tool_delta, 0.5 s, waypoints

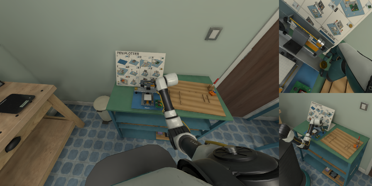R 175 578 530, 0 100 -1, 2 1 100, 16, tips 14 27 124, 17 69 125, 6 46 81, -10 41 72, -21 39 64. Base. Head -15 48. Camera 655, 0 76 65, 100 -1 0

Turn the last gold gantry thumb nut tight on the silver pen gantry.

R500501500502501500484t492516499i509485498m500500500r500500499l500500500 B500500499
